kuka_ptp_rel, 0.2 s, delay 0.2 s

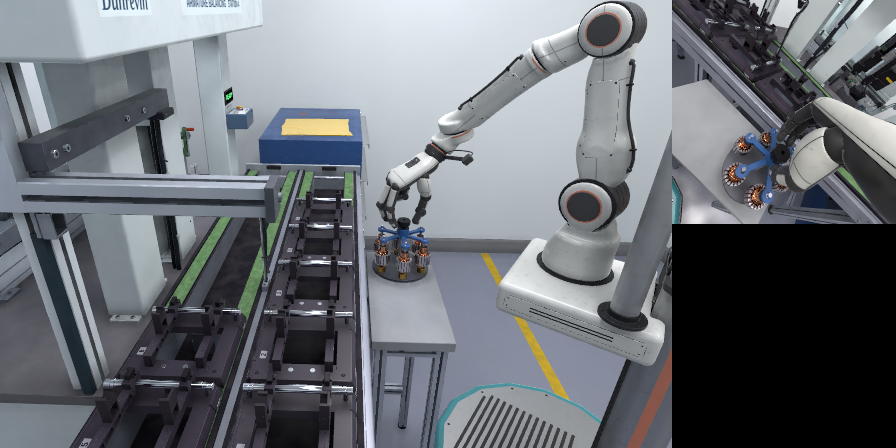R joints 10 3 132 -113 -45 90, 504 49 946, 0 0 -100, 65 76 0, 47, tips 22 33 176, 34 101 178, 9 102 178, -14 57 87, -31 56 78. Torso joints 523. Base. Camera -21 1088 1494, 54 -72 -44, -80 -60 1

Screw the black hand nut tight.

PTP_REL {A1 -2.23, A2 7.43, A3 -10.42, A4 -3.61, A5 -16.74, A6 -7.03}
GRIP(47.5)
SET_ring({ring_x 0.1, ring_y -0.2, ring_z 1.5})
